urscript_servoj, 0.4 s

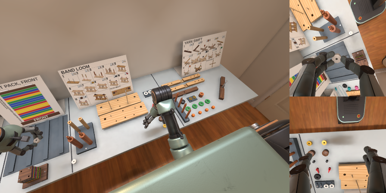R joints -1 -6 116 -6 -115 -93, 393 -216 135, 0 0 -100, 0 100 0, 126, tips 0 -75 146, 12 74 147, -12 74 147. L joints 8 40 118 50 -106 -8, 456 336 246, 18 -13 -97, -86 47 -22, 13, tips 0 15 145, 12 -16 146, -12 -15 146. Torso joints 887. Base. Camera 122 -28 787, 56 -23 -80, -38 -92 0
servoj([-0.0205, -0.1003, 2.0314, -0.1101, -2.0087, -1.6197]) # right
rq_move(0) # right
set_thumb([0.000, -0.075, 0.146]) # right
set_index([0.012, 0.074, 0.147]) # right
set_middle([-0.012, 0.074, 0.147]) # right
servoj([0.1415, 0.6967, 2.0535, 0.8732, -1.8504, -0.1319]) # left
rq_move(228) # left
set_thumb([0.000, 0.015, 0.145]) # left
set_index([0.012, -0.016, 0.146]) # left
set_middle([-0.012, -0.015, 0.146]) # left
set_torso([0.887])
set_base([0.000, 0.000, 0.0000])

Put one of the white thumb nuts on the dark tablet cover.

servoj([0.1163, 0.7743, 2.0045, 0.8917, -1.8491, 0.4656]) # left
rq_move(255) # left
set_thumb([0.000, 0.006, 0.141]) # left
set_index([0.012, -0.008, 0.144]) # left
set_middle([-0.012, -0.009, 0.144]) # left
set_base([0.000, 0.000, -0.0002])
